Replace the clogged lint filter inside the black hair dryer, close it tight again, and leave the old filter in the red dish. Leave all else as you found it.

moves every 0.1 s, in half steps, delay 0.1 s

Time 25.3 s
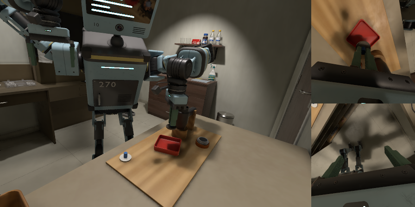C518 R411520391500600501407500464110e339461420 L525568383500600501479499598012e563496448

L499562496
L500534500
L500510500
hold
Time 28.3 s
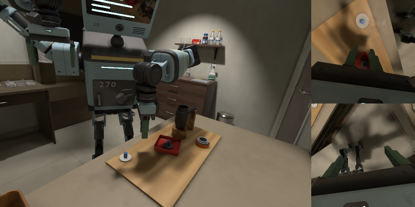C518 R411520391500600501407500464110e339461420 L496570367501600501479499598032e539500429

L447520472
L473524484
L492514494
hold
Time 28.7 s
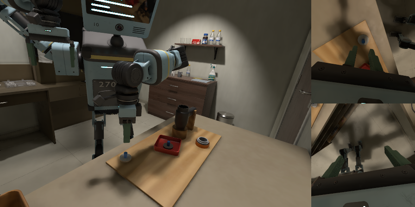C518 R411520391500600501407500464110e339461420 L484572360501600501478499598032e526504423

hold
hold
L501518502500500500493
L501536504
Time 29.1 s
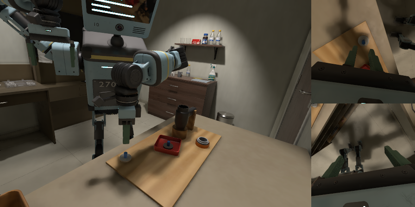C518 R411520391500600501407500464110e339461420 L484573360500600500478500598029e526505423

L501544502
L500544500
L500544500
L500540500
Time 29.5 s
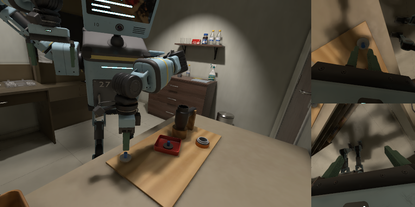C518 R411520391500600501407500464110e339461420 L484581361500600501479500598025e526509422

L502530499
L500520500
L500510500
hold
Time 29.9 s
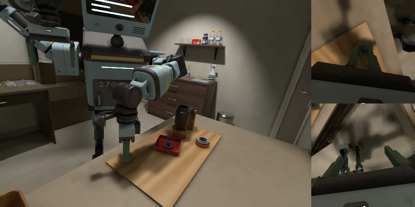C518 R411520391500600501407500464110e339461420 L484588361500600501478500598025e526513422

L500500500
L500500500500500500483
hold
hold
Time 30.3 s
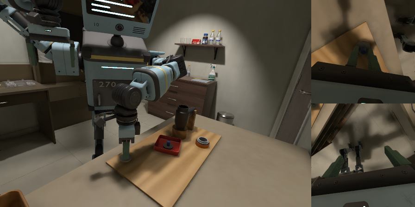C518 R411520391500600501407500464110e339461420 L484588361500600500478500598021e526513422

hold
hold
L500500500500500500495
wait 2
L501474502
L503446505
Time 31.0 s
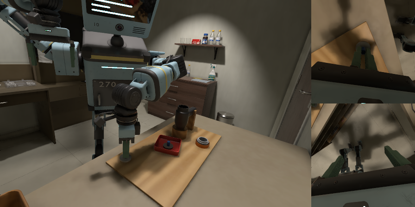C518 R411520391500600501407500464110e339461420 L484588361500600501479499598012e526513422

L519426516
L535422532
L553428546
L564442556
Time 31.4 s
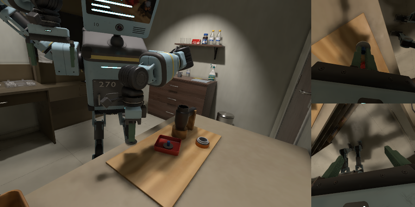C518 R411520391500600501407500464110e339461420 L492570367501600500478500598012e537501428

L570454560
L572458562
L574458563e571466566
L573458564
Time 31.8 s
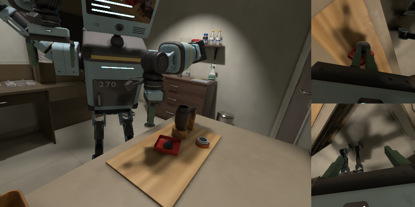C518 R411520391500600501407500464110e339461420 L505561379500600500479500598012e550495437

L573458564
L573458564
L573458564
L572458562
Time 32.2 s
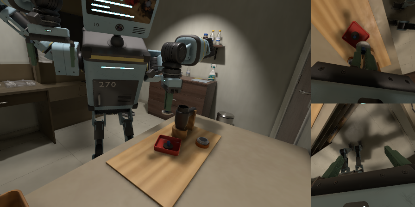C518 R411520391500600501407500464110e339461420 L521552392500600500479501598012e564490453

L572460562502500501500
L570468560
L553492544e527504557
L529518525
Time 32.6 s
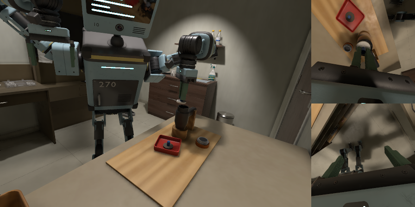C518 R411520391500600501407500464110e339461420 L537544406500600500478500598012e575490470

L511518510
hold
hold
L500500500
L500502500
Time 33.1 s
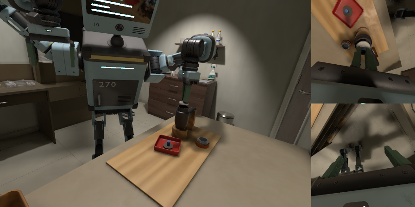C518 R411520391500600501407500464110e339461420 L539547408500600501478499598012e577491474

L500506500
L502508499
L502510499
L500510500
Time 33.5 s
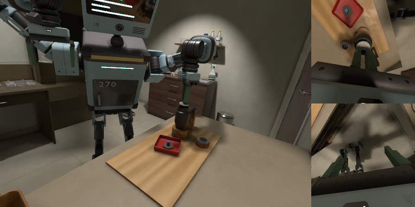C518 R411520391500600501407500464110e339461420 L540548408500600501478499598012e577491474

L498510501
L500510500
L500510500
L500510500
